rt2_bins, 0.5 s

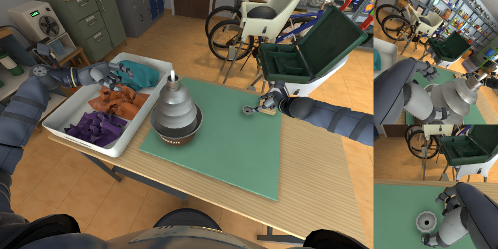R 622 -297 106, 31 50 -81, 85 -53 -1, 46, tips 15 5 124, 15 88 126, 6 43 74, -10 40 66, -22 39 59. L 539 239 281, -24 -92 -32, -97 26 0, 60, tips 15 -9 124, 24 -84 126, 6 -84 125, -10 -40 66, -22 -39 59. Base. Camera 122 3 628, 58 3 -82, 5 -100 0

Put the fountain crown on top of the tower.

0 133 125 112 127 128 123 133 128 128 128 128 128 128 128 128 128 128 128 128 128 128 128 128 128 128 128 128 128 95 128 128 128 128 128 128 128 128 128 128 128 128 128 128 128 128 128 128
